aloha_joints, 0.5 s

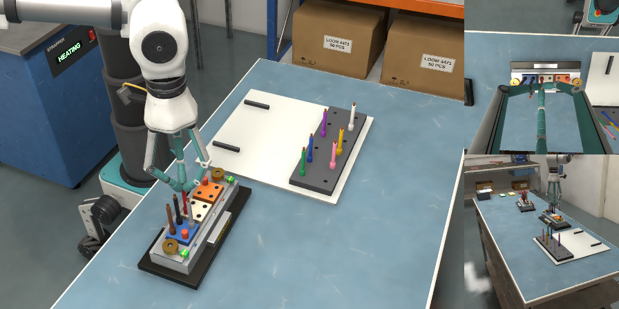R joints 47 71 -65 108 72 -79 -28, 481 -445 133, 0 0 -100, 45 89 0, 1, tips 0 -7 199, 7 4 199, -6 3 199. Torso joints 511. Base. Camera 868 -935 754, -37 64 -67, 89 46 -5
[0.818, 1.245, -1.134, 1.877, 1.259, -1.375, -0.492, 0.01, 0.000, -0.007, 0.199, 0.007, 0.004, 0.199, -0.006, 0.003, 0.199, 0.511, 0.000, 0.000, 0.000]

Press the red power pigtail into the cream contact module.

[0.847, 1.258, -1.113, 1.910, 1.285, -1.422, -0.481, 0.03, 0.000, -0.009, 0.199, 0.009, 0.005, 0.199, -0.008, 0.004, 0.199, 0.511, 0.000, 0.000, 0.000]
